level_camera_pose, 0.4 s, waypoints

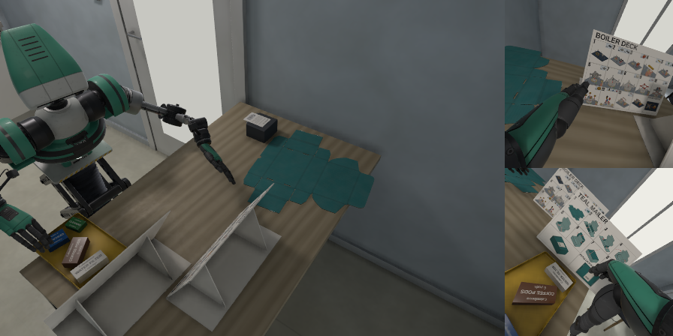R -685 912 661, 8 100 -5, 91 -9 -41, 96, tips 15 -12 123, 21 104 125, 4 107 125, -13 107 122, -27 102 104. L -191 972 972, -31 64 -71, -94 -11 31, 29, tips 56 -104 74, 27 -143 97, 4 -153 102, -18 -145 97, -39 -121 88. Base. Camera 1931, -1 69 73, 100 1 0
R329728415508600495591491459096t500500500i500500500m500500500r500500500l500500500 L452743493469564429406489531029t500500500i500500500m500500500r500500500l500500500 B500500500

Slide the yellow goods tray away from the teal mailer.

Ri500502500l499503498 L471746480477532408403486520029i499500500r500501500l500498497
